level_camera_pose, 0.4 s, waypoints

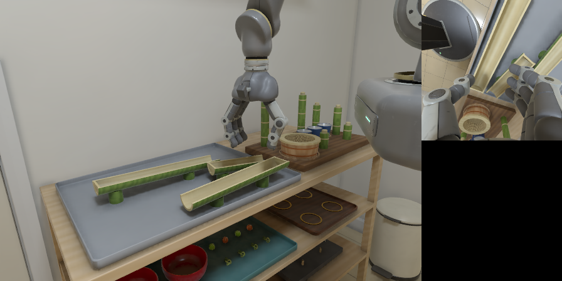R 107 214 719, -2 100 2, -85 -3 52, 69, tips 0 -49 176, 30 44 178, 0 44 178, -30 44 178. Base. Camera 355, -1 29 96, 100 4 0
R527554430498600502415497552069t500500500i500500500m500500500r500500500 B500500500

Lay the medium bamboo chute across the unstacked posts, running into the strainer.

R516556418498600503433497574069t500501500i500501500m500501500r500501500
